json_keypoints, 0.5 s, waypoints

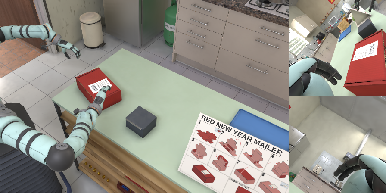R 528 -211 192, 64 50 -58, 59 17 79, 44, tips 13 11 105, 18 67 105, 4 68 105. L 540 171 180, 18 -19 -97, -65 71 -26, 45, tips 11 -11 104, 18 -67 105, 3 -68 106. Base. Camera 129 -1052 1102, 43 56 -71, 80 -60 1
{"right": {"points": [451.4, -271.1, 262.0, 508.9, -216.1, 166.7, 546.7, -205.3, 217.2], "thumb": [12.9, 11.0, 104.5], "index": [18.0, 67.5, 105.0], "middle": [3.8, 67.9, 104.7]}, "left": {"points": [518.2, 193.3, 296.3, 518.6, 193.6, 172.1, 560.7, 147.7, 188.8], "thumb": [11.0, -10.6, 104.2], "index": [17.8, -67.5, 104.8], "middle": [2.7, -67.9, 105.9]}, "base": [0.0, 0.0, 0.000]}

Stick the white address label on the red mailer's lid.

{"right": {"points": [451.7, -271.3, 261.6, 509.1, -216.2, 166.2, 547.0, -205.5, 216.8], "thumb": [13.0, 10.9, 104.5], "index": [18.0, 67.6, 105.0]}, "left": {"points": [517.6, 210.1, 300.8, 518.0, 209.9, 176.5, 561.0, 165.3, 193.3], "thumb": [12.5, -10.6, 104.2], "index": [17.6, -67.8, 104.7], "middle": [3.7, -67.9, 105.0]}, "base": [0.0, -0.1, 0.000]}
